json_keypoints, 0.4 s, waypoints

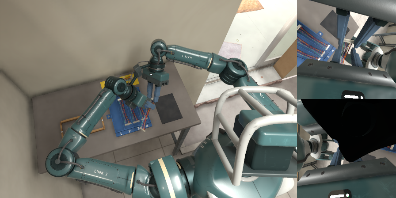R 394 143 1002, -54 27 -80, 81 44 -40, 29. L 374 163 982, -14 -57 -81, -81 -40 42, 28. Base. Camera -10 293 1812, 44 -14 -89, -30 -95 1
{"right": {"points": [459.3, 110.7, 1097.4, 374.5, 132.5, 1011.6, 414.1, 153.9, 992.0]}, "left": {"points": [391.5, 230.8, 1079.7, 354.9, 153.1, 992.5, 393.9, 172.2, 972.2]}, "base": [0.0, 0.0, 0.000]}

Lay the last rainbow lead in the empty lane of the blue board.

{"right": {"points": [459.6, 110.5, 1097.2, 386.5, 138.6, 1005.7, 402.6, 147.4, 997.7]}, "left": {"points": [385.2, 231.6, 1078.5, 354.3, 151.8, 991.1, 393.2, 172.0, 971.9]}, "base": [0.0, 0.3, 0.000]}
